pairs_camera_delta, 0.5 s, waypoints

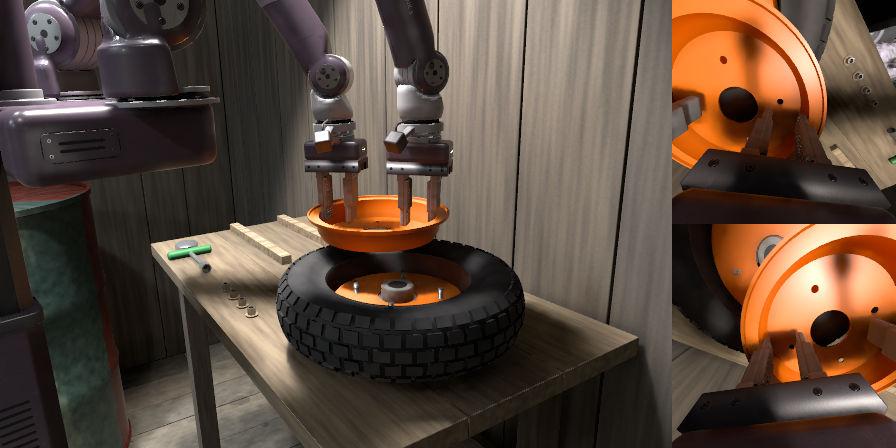R 133 -10 828, 3 96 27, -93 -7 36, 33. L 5 -19 877, 5 96 27, -93 -5 37, 33. Base. Camera 380, -4 -96 -27

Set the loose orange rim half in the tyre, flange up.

R: position x=+18 y=+36 z=-118 rotation rx=-0.4 ry=+8.2 rz=+1.4 grip=+2 | L: position x=+18 y=+33 z=-96 rotation rx=+0.8 ry=+7.7 rz=+3.2 grip=+2 | base forward=+0 left=+0 turn_left=+0.0
